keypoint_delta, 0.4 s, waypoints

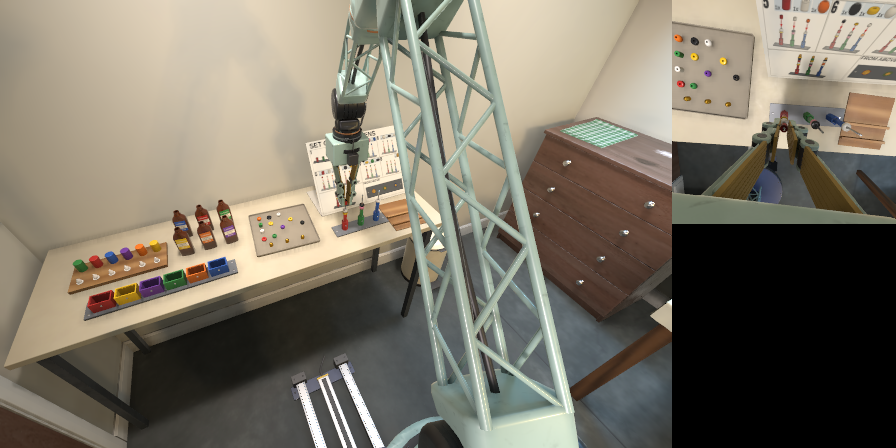R 34 647 860, 0 100 0, 94 0 34, 14. Camera 803, 0 67 74, 100 0 0

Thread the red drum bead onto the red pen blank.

R500522499486499497514499508
